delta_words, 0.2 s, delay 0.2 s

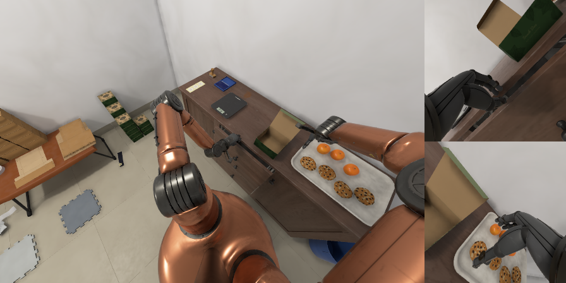R 448 556 351, 0 100 0, 74 0 67, 81, tips 13 -10 103, 18 89 104, 3 90 105, -11 90 102. L 149 739 455, 38 86 34, -62 51 -60, 12, tips 13 -27 105, 20 -52 105, 6 -52 105, -8 -34 55. Camera 1543, 0 85 53, 100 0 0

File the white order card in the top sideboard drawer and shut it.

R right 0 L left 25 down 11 near 21 tipaway 10 cw 2 tipright 11 close 1i501500500m500499500r500500499
